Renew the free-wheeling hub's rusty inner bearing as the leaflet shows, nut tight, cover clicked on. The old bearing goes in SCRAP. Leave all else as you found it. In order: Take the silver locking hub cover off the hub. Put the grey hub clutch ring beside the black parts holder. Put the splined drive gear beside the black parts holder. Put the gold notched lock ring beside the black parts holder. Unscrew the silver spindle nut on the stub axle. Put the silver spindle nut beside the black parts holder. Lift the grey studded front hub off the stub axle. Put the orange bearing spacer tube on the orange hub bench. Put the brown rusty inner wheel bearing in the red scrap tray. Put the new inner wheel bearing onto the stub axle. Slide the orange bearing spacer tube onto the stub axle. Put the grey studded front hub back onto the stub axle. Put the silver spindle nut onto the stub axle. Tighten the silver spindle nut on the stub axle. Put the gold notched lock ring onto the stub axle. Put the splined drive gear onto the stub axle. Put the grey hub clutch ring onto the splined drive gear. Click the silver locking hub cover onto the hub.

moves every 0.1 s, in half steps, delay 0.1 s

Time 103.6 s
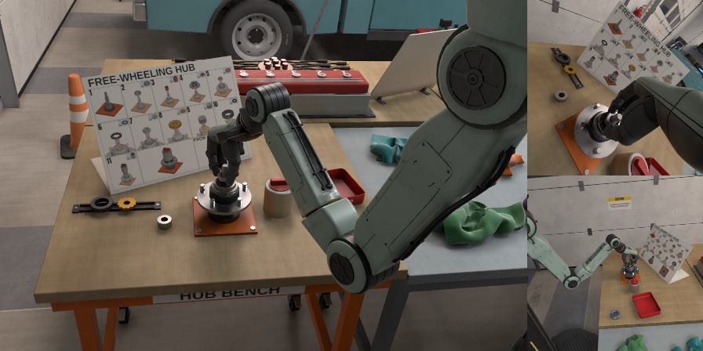C534 R490661489501600500434500575024t520533649i531575650m507575650r486550569e555644406

R501500502500434500500
R500500500500430500500
R500500500498426501500
R501500502498420501500
R501500502498418501500t500516496i499491498m500493498r500501500
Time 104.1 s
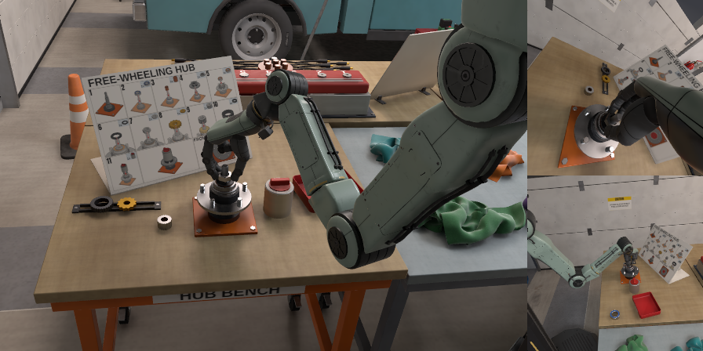C534 R490661489500600501403500522024t520532649i531575650m507575650r486551567e555641415

R500500500498442501500t500507499i499496499m500497499
R500500500499474498500t500499500i499500500m500501500r500499500
R500500500499492498500i500501500r500499500
Rm500501500
R500500500499524498500t499500500i500501500m500501500
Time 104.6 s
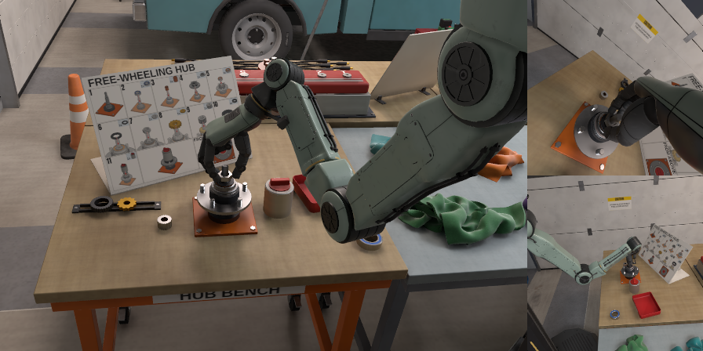C534 R490660489500600500401500486027t520530649i531577651m508576650r486551567e552635425

R500500500499560498500t500499500i500502500m500502500
R502500499500580500500t500495499i500507499m500506499r500500502
R501500497501582502500t500493500i500510499m500508500r500499506
R499500498503578501500t500496500i499509499r500497508
R500500500502574499500t499500500i499503500r500498508
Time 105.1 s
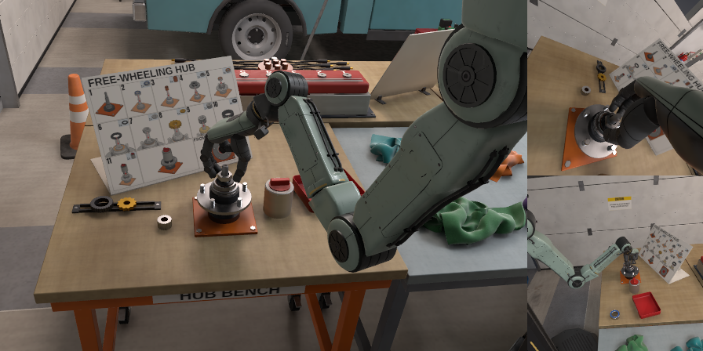C534 R491660489500600499411500546040t520525649i531585650m508583650r486550571e555641413

R500502500502568499500t500503500i500499500m501501500r500499506
R498500501502566499500r500500504
R499500498502564499500t500501500
R499500498502564499500
R497500499500564500500
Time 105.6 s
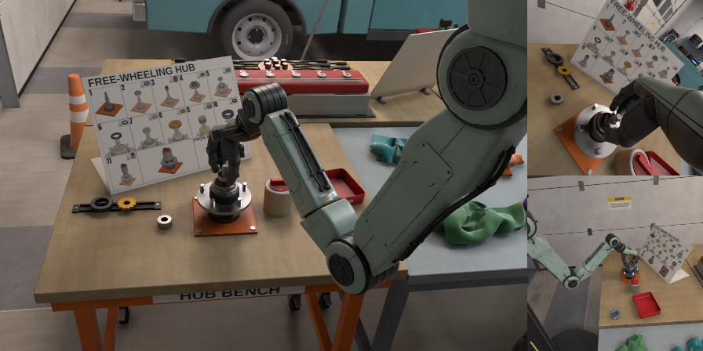C534 R491660489500600500463500593039t519527649i531586650m508585650r486548579e553644403

R497500499499566498500
R498502501499570498500
R498500501501574497500r500500501
R499500498501578497500
R499498498499582498500m500499500
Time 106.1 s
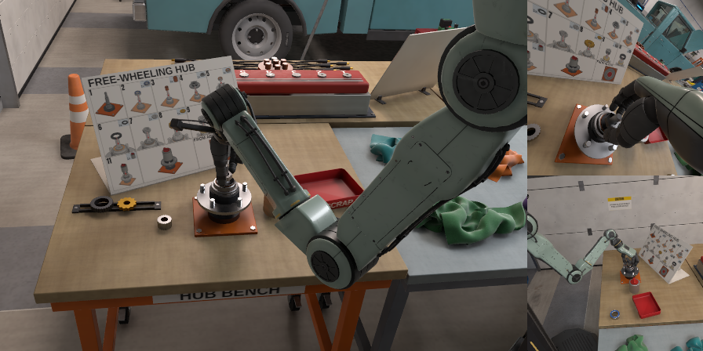C534 R490661489499600500531500595039t519527649i531586650m509585650r486548580e543641406

R498498501499562498500t500504500i500497500m500496500
Rt500505500i500496500m500495500
R503500501i500496500m500495500
Rt500504500i500496500m500495500
Rt500499500i500496500m500495500
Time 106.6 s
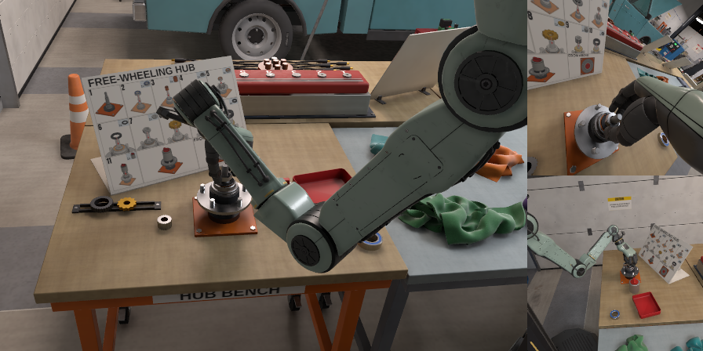C534 R490660489500600500555500583031t520530649i531582650m508580650r486548580e537637409

R500500500i500496500m500495500
Ri500496500m500494500
R500500500500476500500i500496501m500500499
R499500498500440500500i500496500
R499500498501422502500i500495500m500501499
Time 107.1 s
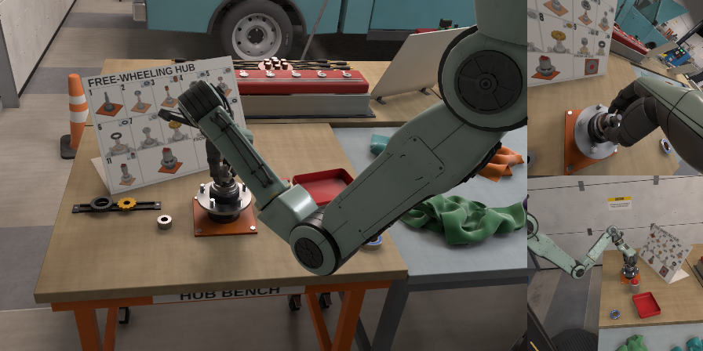C534 R490661489501600500543500590028t520529649i531576650m508576650r486548580e538638408

R499500498501420502500t500505499i499497499m500497499
R499500498500424500500t500511498i499494498m499494499r500501497
R499500498500430500500t501516496i498491497m499492497r500500496
R499500498501434502500t501516496i499490497m499492497
R499498498499434503500i499489497m500492497r500500496
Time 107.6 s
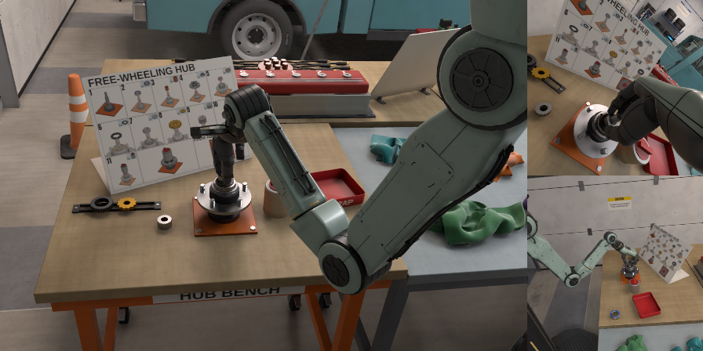C534 R490661489501600500466500594023t519533648i531575650m508574649r486548576e552644403

R499498498499434503500
R499500498501434502500r500500497
R499500498500434500500r500501497
R500500500498432501500
R502500499498428501500t503515497r500501497
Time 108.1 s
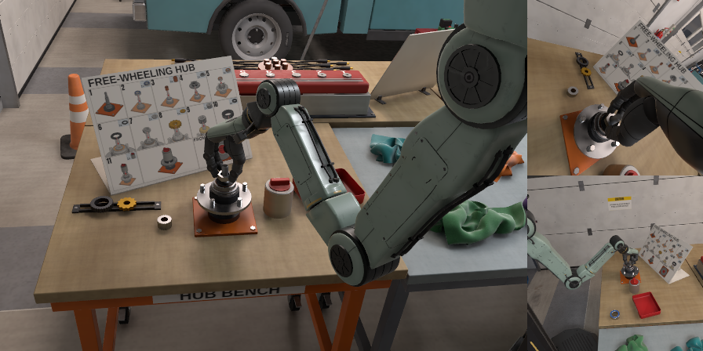C534 R490660489501600501416500554022t518533648i532575650m508574649r486549572e555643410

R502500499498424501500
R502494499498432501500t504515496r500501497
R502488499498450501500
R502490499500472500500
R500494500500490500500t502516496i497490497r500501499
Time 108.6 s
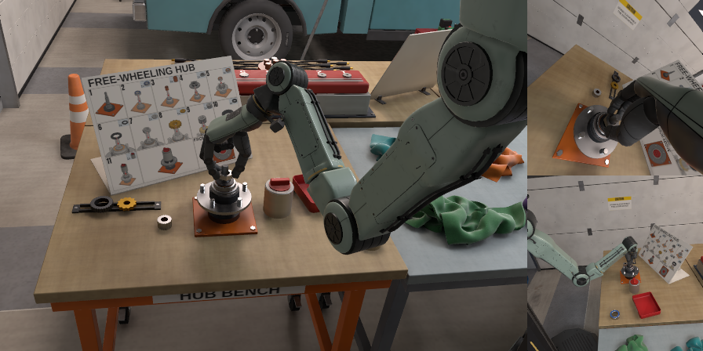C534 R490659489500600501400500503022t520533648i532575650m508573649r486550568e553637421

hold
hold
hold
hold
R500494500
R500486500
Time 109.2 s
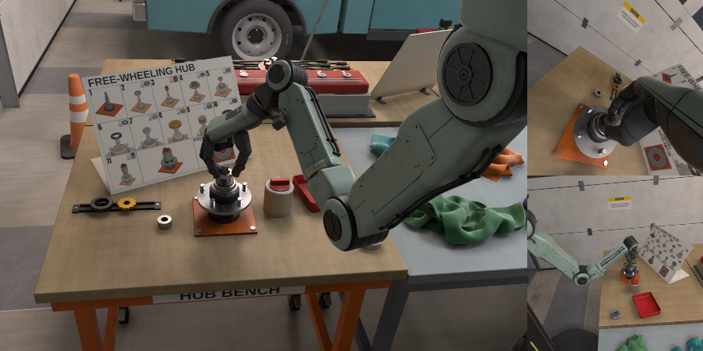C534 R490659489500600500400500502022t520533648i531575650m508573649r486551568e553637422

R500466500
R496450500500502500500
R477454502500512500500
R456470504497522499500
R442490505497528499500
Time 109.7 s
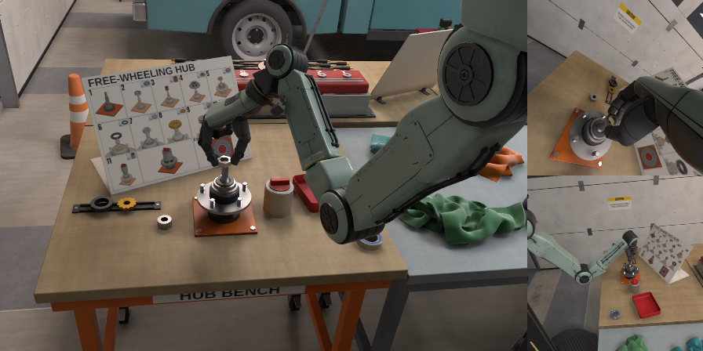C534 R487649489500600500400500509022t520533648i531575650m508573649r486551568e549635425

R442506505500532500500
R448514505503534501500
R453516505503534501500
R455518504503534501500
R456520504501534502500
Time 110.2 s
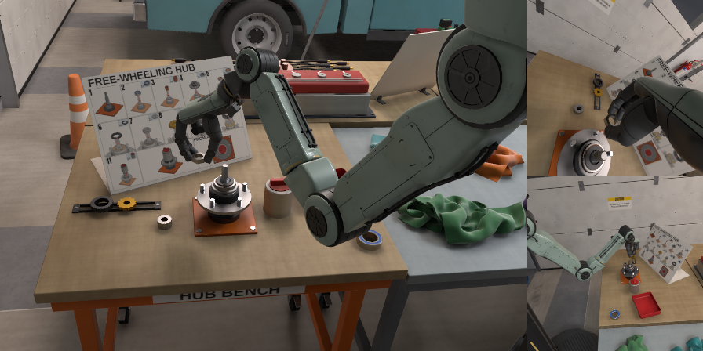C534 R473650491500600500407500536022t520533648i531575650m508573649r486551568e544635422

R461522504500534500500
R461524504502534499500
R463524503503532501500
R465524503503532501500
R465524505502534499500
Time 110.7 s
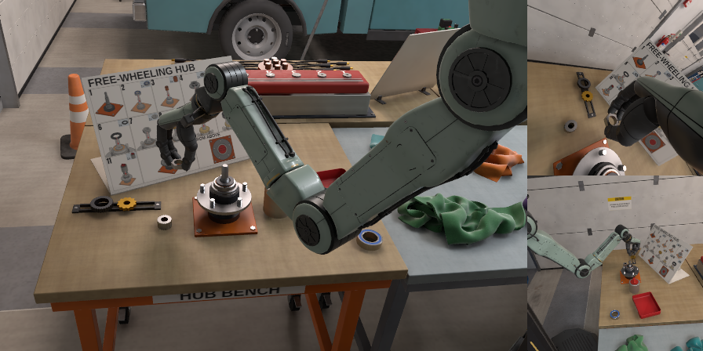C534 R461657492500600500425500566022t520533648i531575650m508573649r486551568e538635417

R465528503502534499500
R465530503503534501500
R465530503501534502500
R467534504500532500500
R467538504502532499500t500516496m500494498
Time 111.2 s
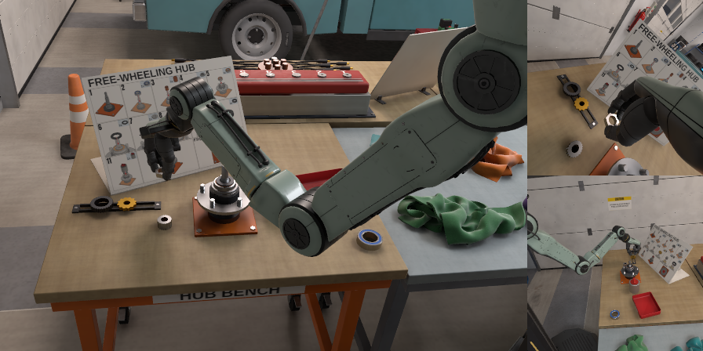C534 R451665493500600499451500587022t520533648i531575650m508573649r486551568e531633415

R469544503502534499500
R469548503502534499500
R475560501500532500500
R481566501501528502500
R492558501503518501500
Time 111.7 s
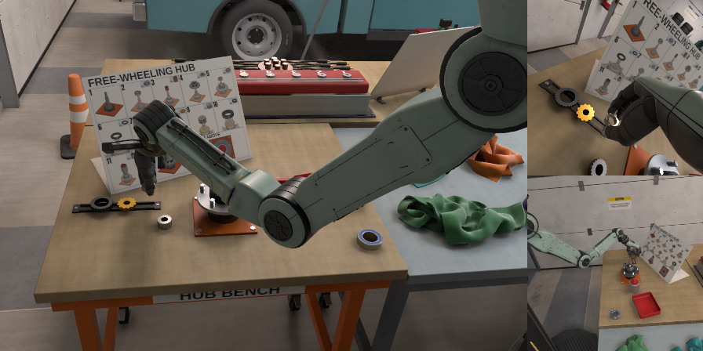C534 R443679494500600499480501598022t519533648i531575650m508573650r486551568e522628415

R498544501
R502528499500500500500
R502514499
hold
hold
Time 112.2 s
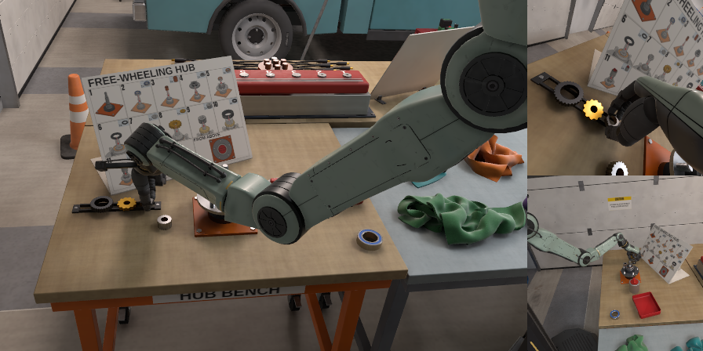C534 R442688494500600500485500599022t519533648i531575650m508573650r486551568e521627415

R502502499
hold
Rt502512498i499492498m500495498
Rt501504499i500497499m500498499
R502500499t500499500i500501500m500501500
hold
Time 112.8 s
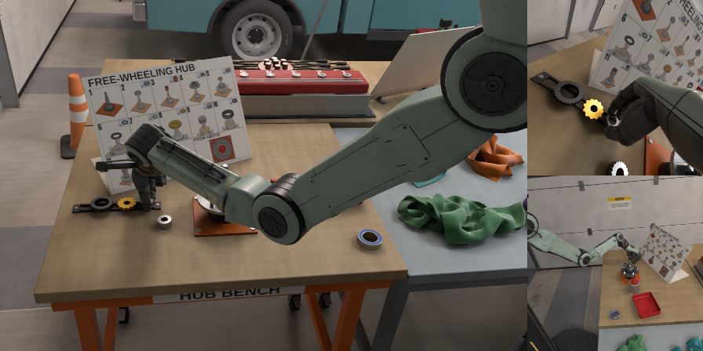C534 R443688494500600500485500599024t519531648i531576651m508574649r486551568e521628415

R500500500i499501500m500501500
Rt500499500i500501500m500501500
Rt500497500i500503500m500503500
Rt500493500i500509499m500510500r500499503
Rt500492500i500510499m500512500r500498507
Rt500495500m500509500r500497508
R498498501t501499500i500503500r500498508
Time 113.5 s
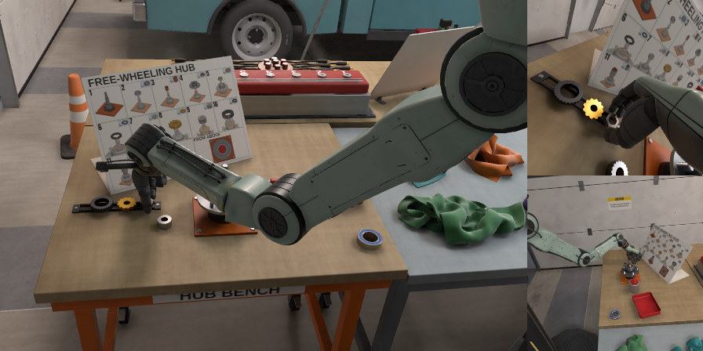C534 R443688494500600500485500599042t519524648i531586650m508585650r486550572e521628415

Rt501502500
Rr500500503
Rr500500502
hold
R500490500
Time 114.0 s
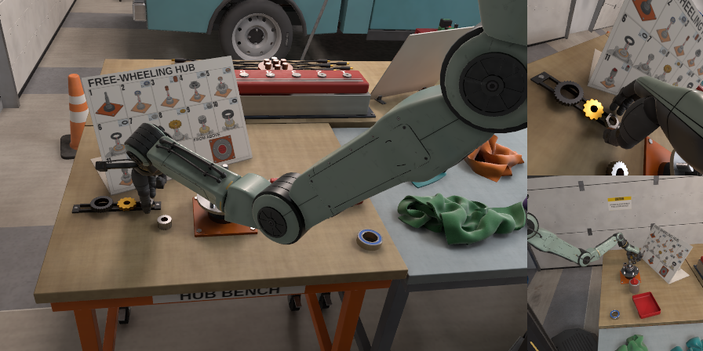C534 R442687494500600500485500599043t520525648i531587650m508587650r486548579e521627415

R499472498
R510448498t500496500i500504500m500504500
R526424496t500492500i500507500m500508500
R545418494t500489500i500510500m500510500
R559422492t500489500i500511500m500511500
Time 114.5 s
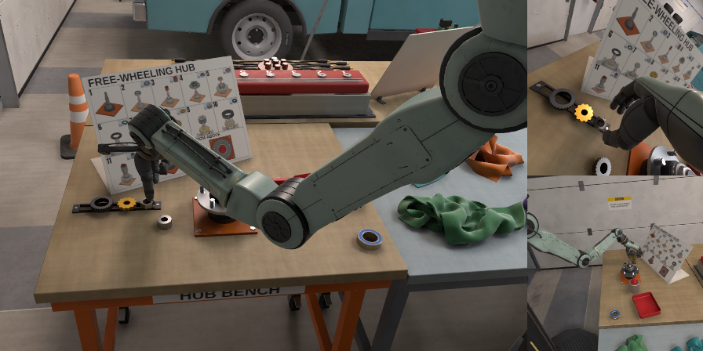C534 R446674494500600500485500599053t520520648i531592650m508593650r486548580e523629414

R570432493499498498500t500491500i500509500m500508500
R576436492
R582442490
R584446489m500501500
R588452490
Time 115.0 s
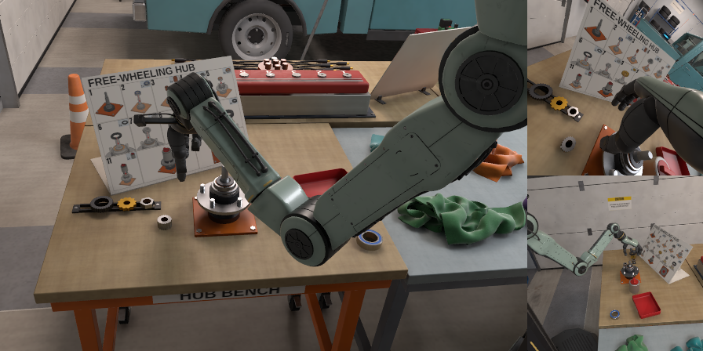C534 R467656491499600501484499599073t519510648i531602650m508602650r486548580e534636411

R593460490499498498500
R586476489
R572500492
R549534494
R521570498
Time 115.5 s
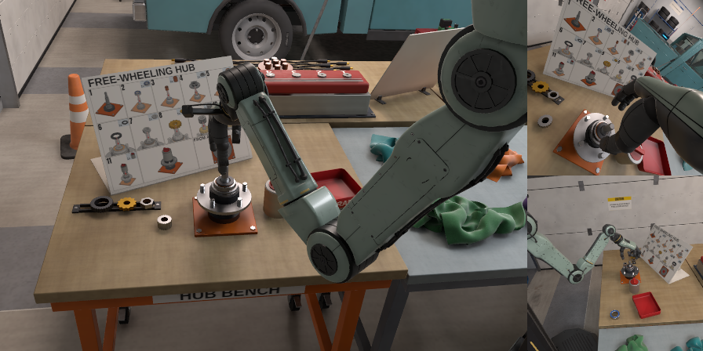C534 R490652488499600501483499599074t519509648i531602650m508603650r486548580e548642406

R504586500
R500586500
R500566500t500505500i500496500m500497500
R502540499500502500500t500508500i500493500m500493500
R500518500t500511500i500490500m500491500
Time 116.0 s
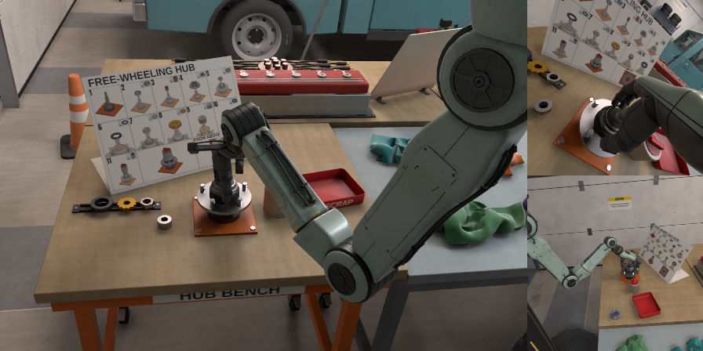C534 R490670488500600500484500599068t520513648i531600650m508599649r486548580e553645400

R499510498t500501500i500499500m500500501
R499510498t501517499i499493500m500494499r500501498
R497510499t503535494i498485498m500485497r500500496
Rt504548487i498476496m500478494
R496506501r500500496
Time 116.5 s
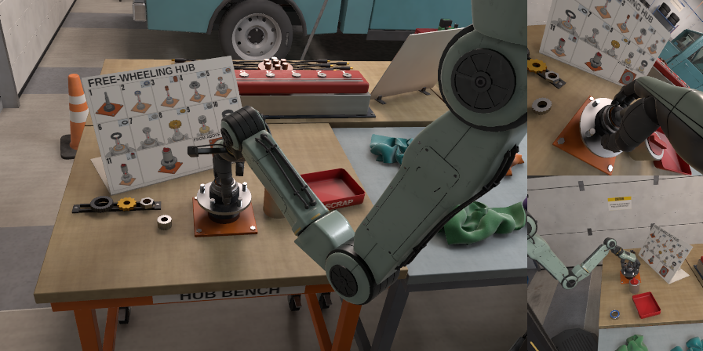C534 R490671488500600501484499599064t519515649i531598650m507598649r486548577e553645399

Rt505548487i498475496m500476494r500500497
Rr500500497
R496506501500498500500r500501497
hold
R498506501m500477494r500501497
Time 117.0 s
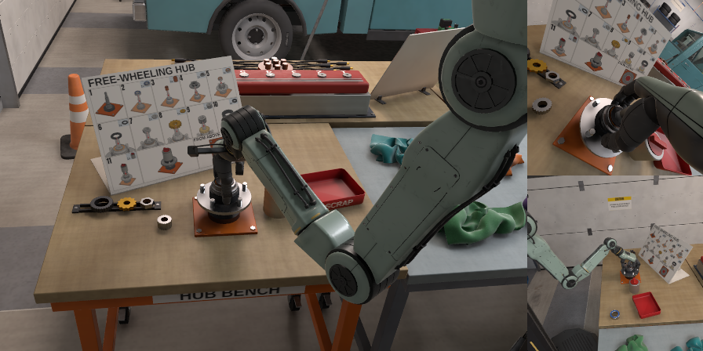C534 R490671489500600501484499599063t519515649i531597650m507597649r486549572e553645400

hold
R496506501500498500500r500501497
hold
R499506503
R498504501r500502499
R498498501
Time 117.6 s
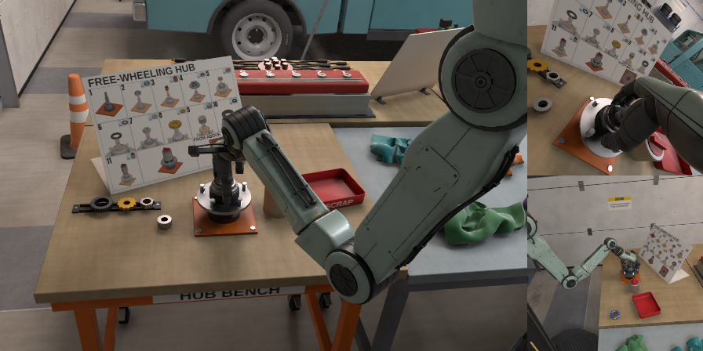C534 R490671489500600500483500599063t519515649i531597650m507597649r486551568e553645400

R498494501
R498488501500500500500
R498482501
R498476501
R500466500
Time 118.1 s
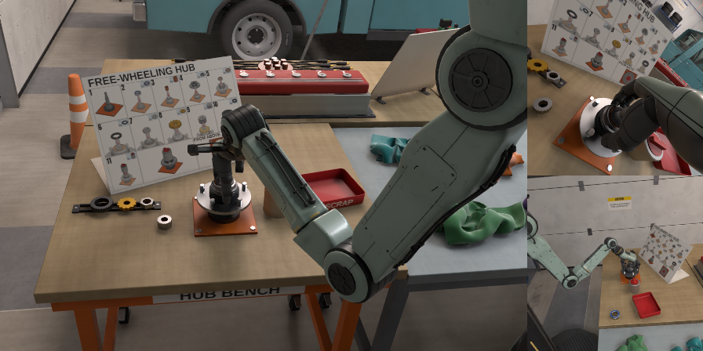C534 R490670489501600499483501599063t519515649i531597650m507597650r486552568e553645400

R500454500
R500442500
R498418501
R500408500
R502404499
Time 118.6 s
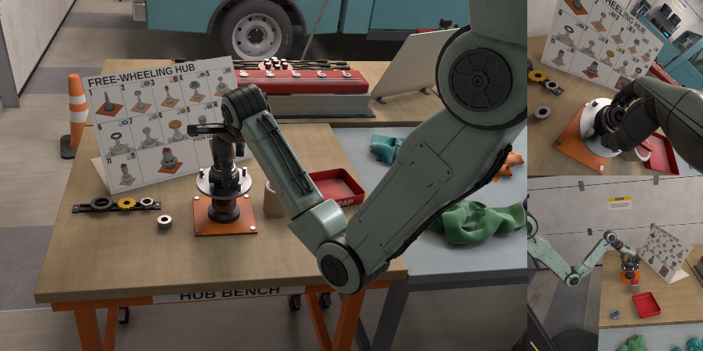C534 R490655489500600500483500599063t520515649i531597650m508597650r486552568e549643405

R503410497
R499414498
R505432507
R512450519
R521472539
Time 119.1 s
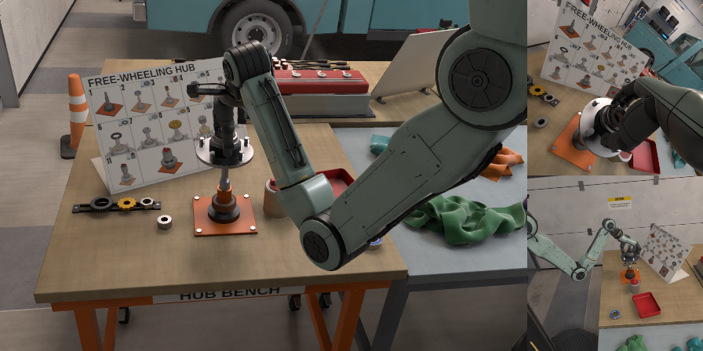C534 R491638491500600500483500599063t520515649i531597650m508597650r486552568e542638413

R530492557
R538512571
R541526579
R541536579
R539542575
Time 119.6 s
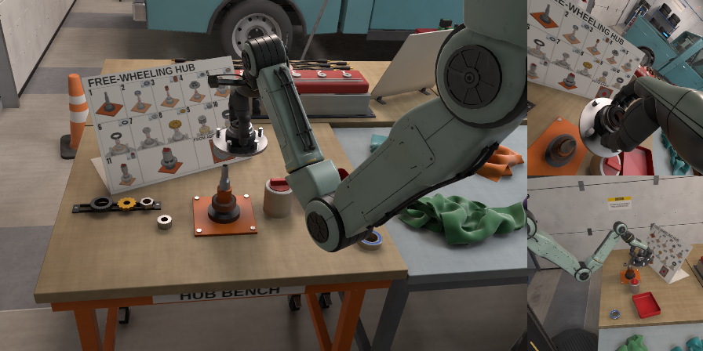C534 R501645511501600499483501599063t520515649i531597650m508597650r486552568e547636421

R538546571
R536550567
R532556563
R530564557
R523570545
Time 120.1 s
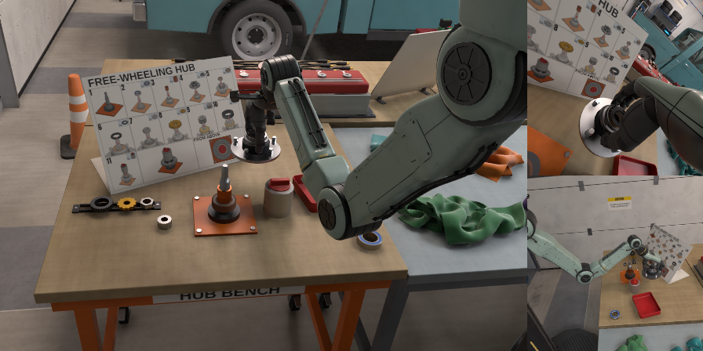C534 R509661528501600499483501599063t520515649i531597650m508597650r486552568e551635426

R517570528
R508558514
R503540503
R499522498
R499506496
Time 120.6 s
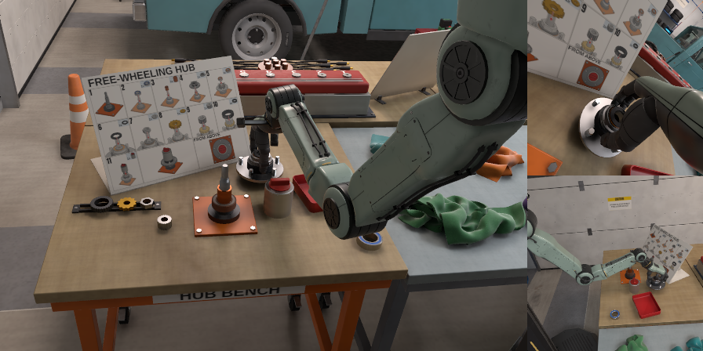C534 R512680534500600499483501599063t520515649i531597650m508597650r486552568e553635426

R499496498
R501490497
hold
hold
hold
R499498498t501526496i499488499m500488498
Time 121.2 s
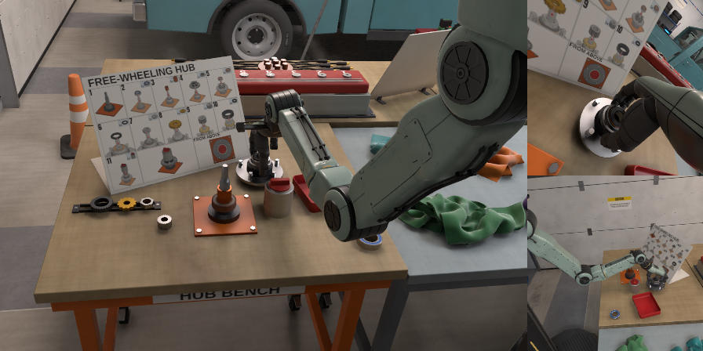C534 R512681534500600500483500599063t520515649i531597650m508597650r486552568e554635426

R499496498t500499500i500499500m500499500
R501496497500498500500i500501500m500501500
hold
R500498494t500501500i500501500m500501500
Rt500501500i500501500m500501500
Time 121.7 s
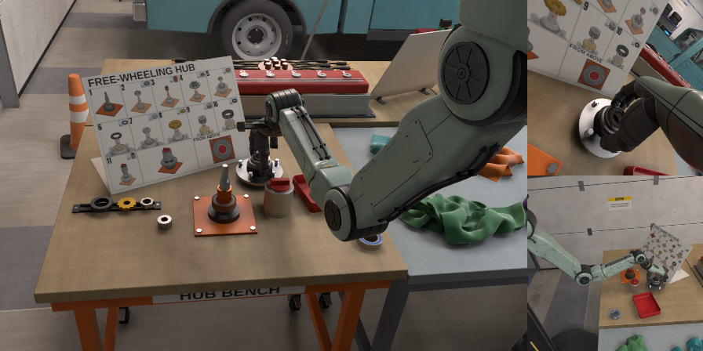C534 R512680534500600501482499598068t520512649i531599650m507599650r486552568e554635426

R500502494498502501500t500496500i500504500m500504500r500500501
Rt500494500i499507500m501507500r500498505
Rt500496500r500499506
Rt499500500i499503500m501505500r500499506
R500494500i500498500r500499506
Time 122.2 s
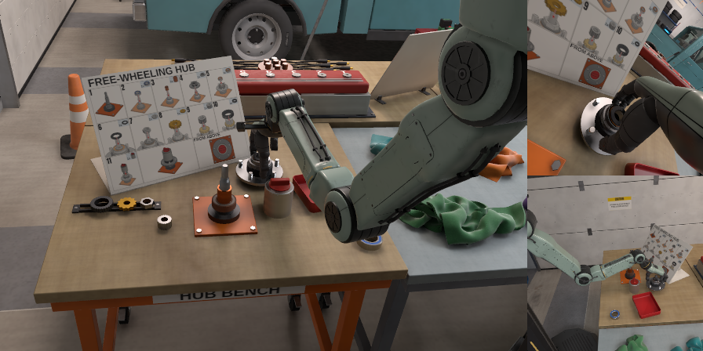C534 R512680533500600500483500599078t520508649i531607650m508605650r486551573e554636425

R499460503r500498505
R497422499i500499500m501499500r500498505
R491412482t500504500i500497500m500493500
R482424460t500507500i500494500m500489500
R473438442t500510500i500491500m500488500
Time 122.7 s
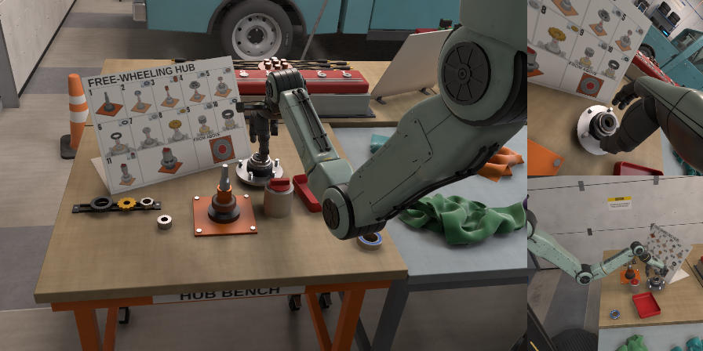C534 R510663529499600501483499599070t519513649i531602650m508601650r486548580e552635426

R466450434499500498500t500510500i500489500m500488500
R462456429499502498500t500508500i500489500m500495500
R461460425t500502500i500495500m500495500
R462466422t500502500i500497500
R462470422t500502499i500498499m500497499r500500499
